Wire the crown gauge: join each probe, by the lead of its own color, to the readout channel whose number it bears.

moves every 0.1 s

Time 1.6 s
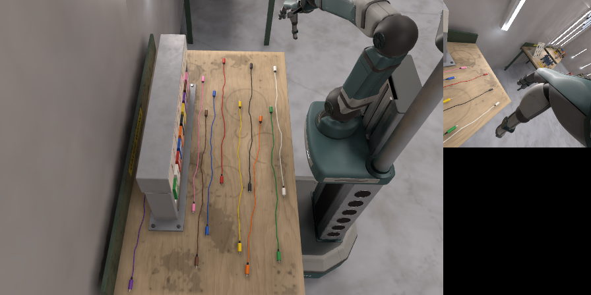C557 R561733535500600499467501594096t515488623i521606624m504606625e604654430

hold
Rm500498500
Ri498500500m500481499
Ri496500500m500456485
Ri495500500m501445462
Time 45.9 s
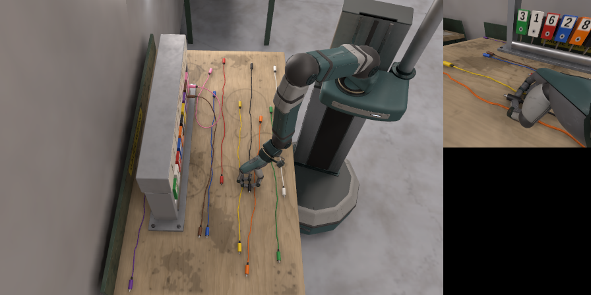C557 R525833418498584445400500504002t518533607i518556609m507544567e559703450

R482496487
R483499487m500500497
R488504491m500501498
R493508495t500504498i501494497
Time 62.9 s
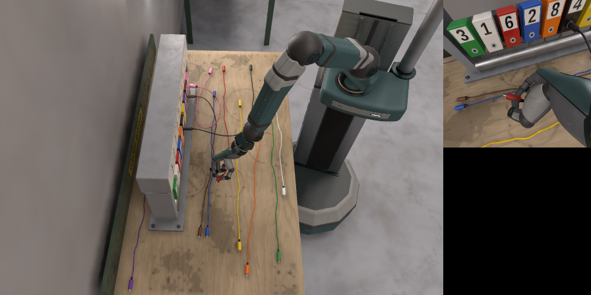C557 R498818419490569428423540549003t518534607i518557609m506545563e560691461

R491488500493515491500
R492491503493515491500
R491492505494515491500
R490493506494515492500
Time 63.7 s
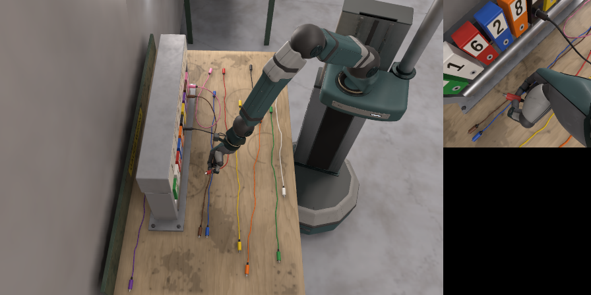C557 R489810422471558424466568565003t518534607i518557609m506545563e561688464

R490496507495516492500
R490497507495516492500
R488497507495517493500
R487497506496517493500
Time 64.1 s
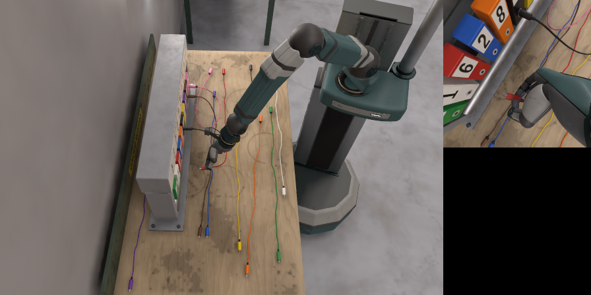C557 R484808425459557429491575565003t518534607i518557609m506545563e561688465

R487497504496516493500
R487498502497513494500
R487498501498510496500
R487499500499506498500
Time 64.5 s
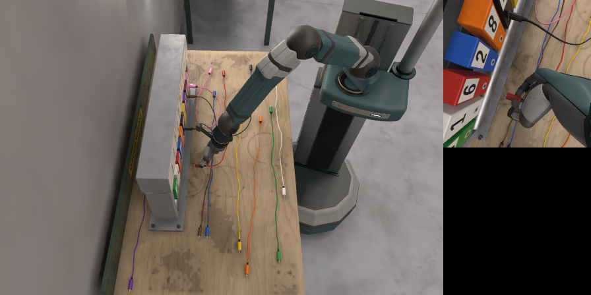C557 R478807426451558435510578562003t518534607i518557609m506545563e559690465

R488500500
R492500500
hold
hold
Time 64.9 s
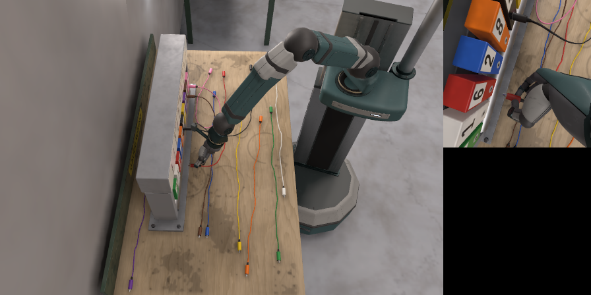C557 R475807426450558436512578561003t518534607i518557609m506545563e558692465

hold
R494501501
R487501502501501499500
R486501502501501498500
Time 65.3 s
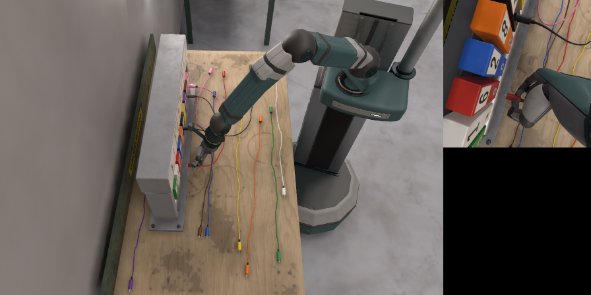C557 R472808426450558436512578561003t518534607i518557609m506545563e556694465

R488500501
R491500500
R493500500
R495500500
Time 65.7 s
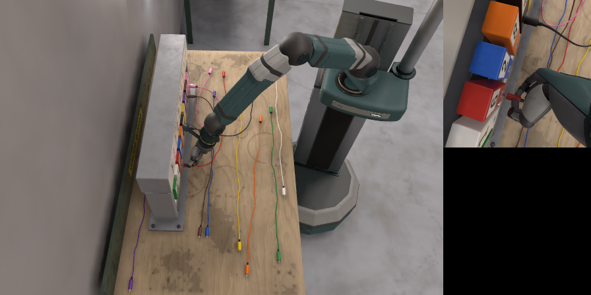C557 R468808427450559437513577562003t518534607i518557609m506545563e555696465

R496499500500501500500
R497500500i502493496
R496500500
Rt501506497i502491495
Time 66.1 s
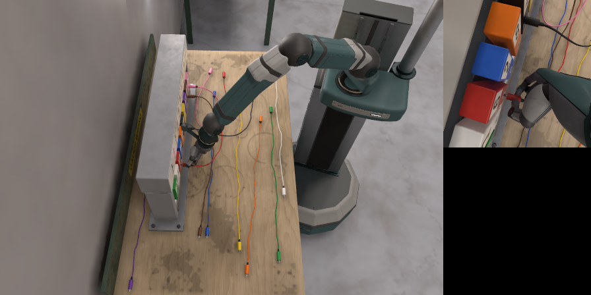C557 R467808427450559437514577562002t517534606i519557608m506545563e554697465

Rt501507496i501490494
Rt501508496i501489494
Rt502509495i502488494
Rt502511494i503488493
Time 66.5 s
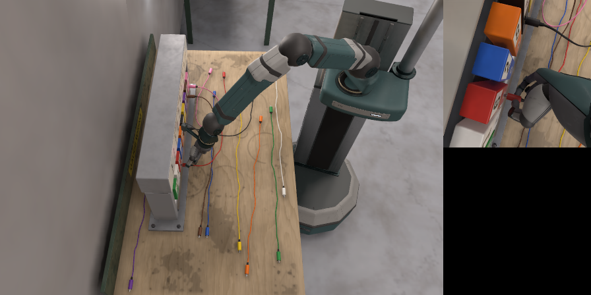C557 R467808427450559437514577562002t517534606i520557608m506545563e554697465

hold
hold
hold
hold
hold
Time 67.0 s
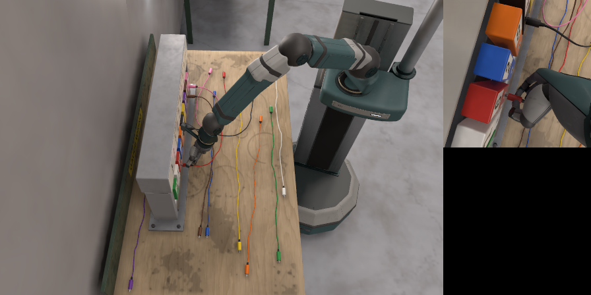C557 R467808427449559437514577562002t516534606i519556608m506545563e554697465

R499500500499502501500t504513493i503486492
R499500500498503501500t504520488i504481487m500500501
R499501500497505503500t505521487i505480486
R498501500496506504500t505522486i505479485
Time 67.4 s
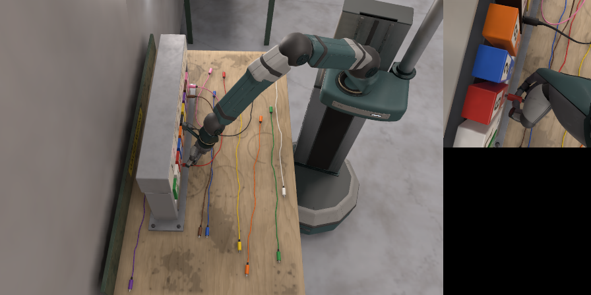C557 R466808427446556438514579559002t515534606i519556608m506545563e554697465

R496499499m500500499
R494498499499502501500
R492497499
R491497499
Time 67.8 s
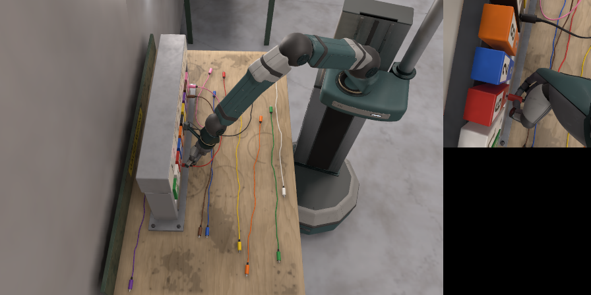C557 R466808426442554438515581556001t515535606i519556608m506545562e554697465

R491496499
R491496499
R491497498
R492498498
